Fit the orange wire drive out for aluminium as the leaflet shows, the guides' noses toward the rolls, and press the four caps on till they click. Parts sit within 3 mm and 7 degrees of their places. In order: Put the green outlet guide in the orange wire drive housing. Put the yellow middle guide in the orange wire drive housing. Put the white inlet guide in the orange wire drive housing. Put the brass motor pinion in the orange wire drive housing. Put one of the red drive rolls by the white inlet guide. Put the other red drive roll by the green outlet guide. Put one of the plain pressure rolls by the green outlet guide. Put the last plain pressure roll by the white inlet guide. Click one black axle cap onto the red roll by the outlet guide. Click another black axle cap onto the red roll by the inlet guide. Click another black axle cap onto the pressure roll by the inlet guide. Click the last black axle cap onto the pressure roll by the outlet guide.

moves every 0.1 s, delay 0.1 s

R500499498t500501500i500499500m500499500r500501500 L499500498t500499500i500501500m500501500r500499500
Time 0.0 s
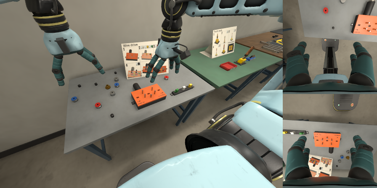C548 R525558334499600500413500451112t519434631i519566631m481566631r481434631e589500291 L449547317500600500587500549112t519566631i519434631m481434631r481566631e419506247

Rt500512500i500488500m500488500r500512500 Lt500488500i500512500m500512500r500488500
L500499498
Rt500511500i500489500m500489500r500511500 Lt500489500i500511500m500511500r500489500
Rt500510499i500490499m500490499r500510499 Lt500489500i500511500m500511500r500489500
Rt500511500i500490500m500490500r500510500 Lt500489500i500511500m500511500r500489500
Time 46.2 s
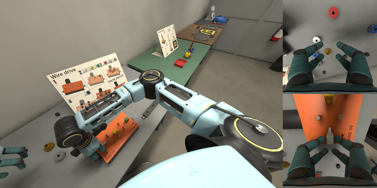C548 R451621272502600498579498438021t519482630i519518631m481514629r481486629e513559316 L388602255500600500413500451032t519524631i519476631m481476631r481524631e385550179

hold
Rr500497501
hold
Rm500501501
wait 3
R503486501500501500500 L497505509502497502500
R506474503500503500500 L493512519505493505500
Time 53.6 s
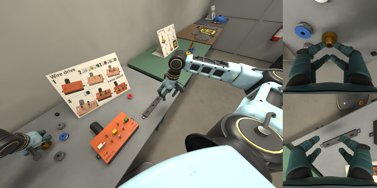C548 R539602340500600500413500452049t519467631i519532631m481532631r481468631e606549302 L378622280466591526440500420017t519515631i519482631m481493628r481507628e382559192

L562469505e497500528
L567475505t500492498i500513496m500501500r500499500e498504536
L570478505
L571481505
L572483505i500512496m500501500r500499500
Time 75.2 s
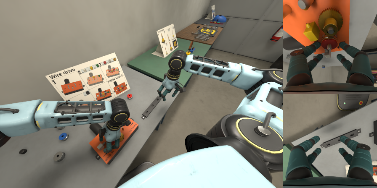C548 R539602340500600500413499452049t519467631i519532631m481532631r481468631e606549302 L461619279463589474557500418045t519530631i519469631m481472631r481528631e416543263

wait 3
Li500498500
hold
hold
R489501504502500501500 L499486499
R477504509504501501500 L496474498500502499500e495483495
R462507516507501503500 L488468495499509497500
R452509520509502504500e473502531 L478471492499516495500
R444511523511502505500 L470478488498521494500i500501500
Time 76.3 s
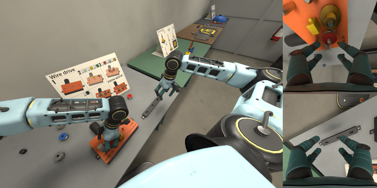C548 R534603343499600502412500452049t519467631i519532631m481532631r481468631e602549306 L460613279463589475555500416045t519530631i519469631m481471631r481529631e414539262

R440512525513503506500 L465483487498524493500t500502500i500499500m500497500r500503500
R439513526514503506500 L463487486498524493500
R438514526514503507500 L462488486498525493500t500502500i500499500
R438515526514503507500 L462489486498525493500
R438517526514503507500 L462490486497525493500
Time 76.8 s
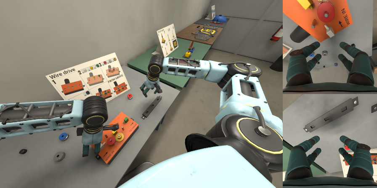C548 R512608353492598518410501456049t519467631i519532631m481532631r481468631e588551318 L448606274465593485527494404048t519532631i519468631m481468631r481532631e401534250

R439518525514503507500 L462491485497525493500
R440518525514503506500 L461492485498524493500
R445517523513502506500e453509514 L461493485498524493500
R451516520512502506500e458509510 L460494485498524493500
R463518515509501505500 L460495486498525493500
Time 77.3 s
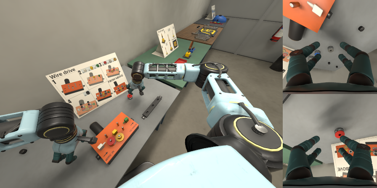C548 R488615364486593534409501459049t519467631i519533631m481532631r481468631e570556326 L433603269472596493492490401048t519532631i519468631m481468631r481532631e387534230

R475520510507501504500 L461496486498525493500
R487520505 L461497486498525493500
R495516502 L461497486497525493500
R498510500 L461498486498525493500
L461498487498525493500
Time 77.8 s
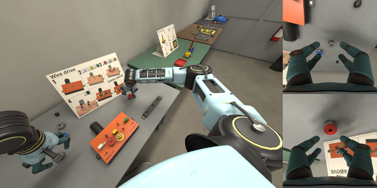C548 R478623368483589542408500461049t519467631i519533631m481532631r481468631e561560328 L417601264481598499459491409048t519532631i519468631m481468631r481532631e381539205

L461499487498525493500
L460500487498525493500
L461500486498525493500
L461501486498525493500
L463501487498524493500
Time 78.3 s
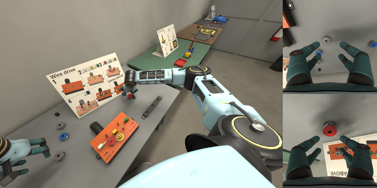C548 R477624368482589542408500461049t519467631i519533631m481532631r481468631e561560328 L402601260492600501430495429048t519532631i519468631m481468631r481532631e382545186

L465501488498522494500
L472501490499516496500
L479501492
L488500495
hold
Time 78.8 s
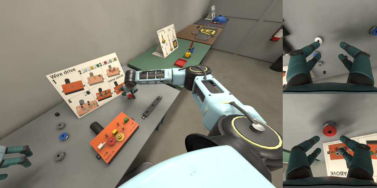C548 R477624369482589542408500461049t519467631i519533631m481532631r481468631e561560328 L389602255500600500413500450048t519532631i519468631m481468631r481532631e385548178

hold
hold
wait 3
L502499501
L503499501
hold
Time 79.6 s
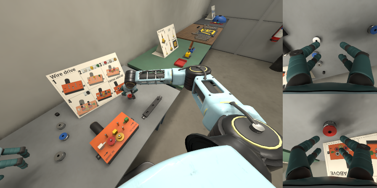C548 R477624369482589542408500461049t519467631i519532631m481532631r481468631e561560328 L388602255500600500413500451048t519532631i519468631m481468631r481532631e385548178

hold
hold
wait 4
R501507500
R501514501
R501518501
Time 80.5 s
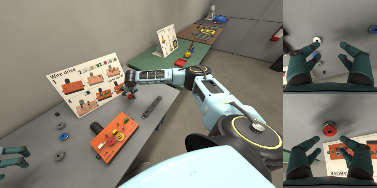C548 R477624369482589542408500461049t519467631i519533631m481532631r481468631e561560328 L388602255500600500413500451048t519532631i519468631m481468631r481532631e385548178

R501517500t500506500i500494500m500494500r500506500
R501513499t500512500i500488500m500488500r500512500
R501509499t500512500i500488500m500488500
Rt500502499i500497499m500496499r500503499
Rt500505498i500492498m500493498r500506498
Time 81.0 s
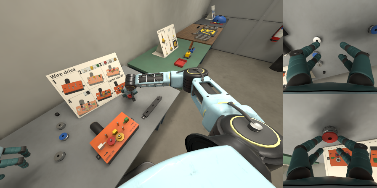C548 R477630369482589542408500461035t519475632i519526631m481524631r481476631e560563327 L388602255500600500413500451048t519532631i519468631m481468631r481532631e385548178

Rt500510496i500484495m500487495r500512496
Rt500513496i500481494m500484494r500516495
Rt500514496i500479493m500486494r500515495
Rm500491497r500509497 L501499499
Rm500496499
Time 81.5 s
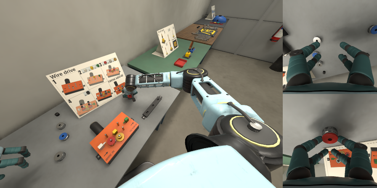C548 R477631369482589542408500461033t518476630i519525631m481509626r481490626e560563327 L388602255500600500413500451048t519532631i519468631m481468631r481532631e385548178

hold
hold
R501488499500502500500
R501475496500503500500
R500459488500508500500
R500451476500513500500
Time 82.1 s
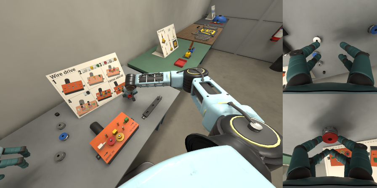C548 R477629369483589542408500462033t518476630i519525631m481506626r481493626e560562327 L388602255500600500413500451048t519532631i519468631m481468631r481532631e385548178

R499450459500517500500e496483503
R499455445500520500500e491485503
R499463435499521500500e483488503
R499469430499522500500e478491503
R500476427499522499500
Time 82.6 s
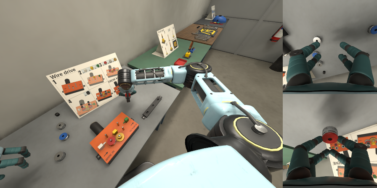C548 R477612353491589545402500482033t518476630i519525631m481506626r481493626e559557328 L388602255500600500413500451048t519532631i519468631m481468631r481532631e385548178

R500481425500522499500
R500487423500522499500e458491500
R500492423500522500500e453480498
R500496427500521500500e450471496
R501500433500519499500e451468492 Le500498501
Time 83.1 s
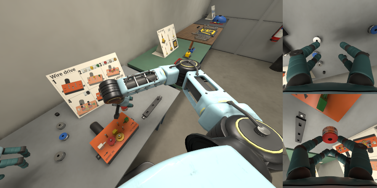C548 R477605325505589545401499511033t518476630i519525631m481506626r481493626e546554329 L388602255500600500413500451048t519532631i519468631m481468631r481532631e385548178

R501501443499516499500e457470490
R502503454499513499500e465476490
R502506469e475483491
R502509481499505500500e483489493
hold
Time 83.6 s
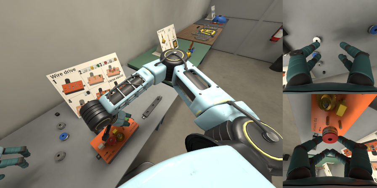C548 R478606304514589543405500531033t518476630i519525631m481506626r481493626e530543326 L388602255500600500413500451048t519532631i519468631m481468631r481532631e385548178

R502504496
hold
hold
hold
hold
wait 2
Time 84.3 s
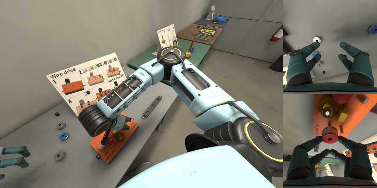C548 R478608301515589542406500533033t518476630i519525631m481506626r481493626e528542325 L388602255500600500413500451048t519532631i519468631m481468631r481532631e385548178

R502500500e499497499
R503501500e501494500
R503503500e500490499
R503505499e498492498
R502506499e497495498
R502507499
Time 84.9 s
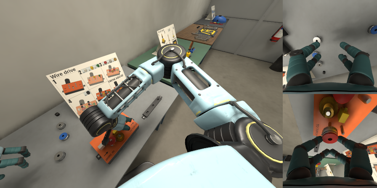C548 R479609301515589543406500533033t518476630i519525631m481506626r481493626e528540324 L388602255500600500413500451048t519532631i519468631m481468631r481532631e385548178

R502508500
R502511500
R502513499
R501514499
R501514499
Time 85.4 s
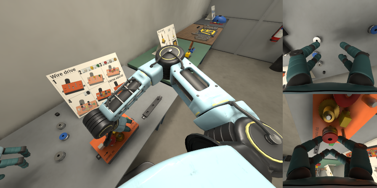C548 R479614301515589542406501533033t518476630i519525631m481506626r481493626e527541324 L388602255500600500413500451048t519532631i519468631m481468631r481532631e385548178

R501514500t500513497i499478493
R502512499
R501509499
R501505499
Rt500510497i500484495r500501499
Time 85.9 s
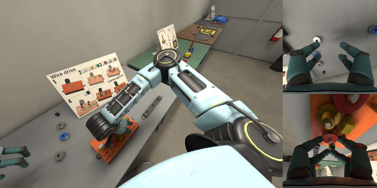C548 R479619301515589542406500533033t518476631i519525631m481506626r481493626e526544324 L388602255500600500413500451048t519532631i519468631m481468631r481532631e385548178

Rt500503499i500494499m500499500r500501500
Rt500499500i500501500m500501500r500499500
Rt500497500i500503500m500503500r500497500
Rt500495500i500505500m500505501r500495501
R502500500t500493500i500507500m500516503r500484503
Rt500496500i500505500m500518504r500483504
Rt500499500i500501500m500516504r500485504
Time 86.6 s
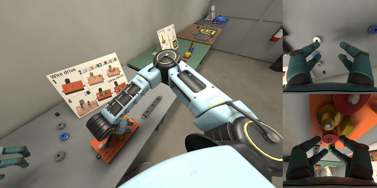C548 R479619301515589542406500533045t518469631i519531631m481515628r481484628e526544324 L388602255500600500413500451048t519532631i519468631m481468631r481532631e385548178

Ri500499500m500511502r500490502
Rm500506501r500494501
Rt500501500m500504501
hold
hold
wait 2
